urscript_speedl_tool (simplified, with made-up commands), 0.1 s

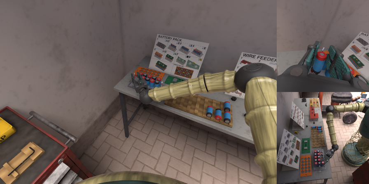R -19 563 760, -29 6 95, 95 -12 30, 31. Base. Camera 669, 0 69 73, 100 0 0

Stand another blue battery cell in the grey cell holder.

speedl(in_tool([-0.010, -0.002, 0.000, 0.00, 0.00, 0.00]), a=5)
rq_move(210)
set_base([0.000, 0.000, 0.00])
